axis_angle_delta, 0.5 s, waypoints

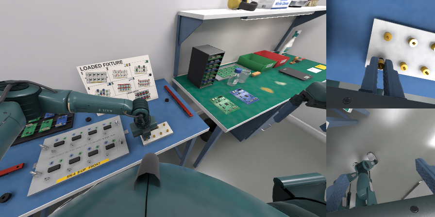R 266 -446 269, 0 0 -100, -39 -92 1, 110. L 396 48 39, 1 0 -100, 34 -94 0, 11. Base. Camera 110 -8 533, 69 -7 -72, -10 -99 0

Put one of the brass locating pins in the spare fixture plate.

right position: 0.0 0.0 0.0; rotation: 0.89 0.44 0.07 0.1
left position: 0.9 9.4 5.1; rotation: -0.02 0.05 1.00 3.4; gripper: 0.0
base: 0.0 0.0 0.0
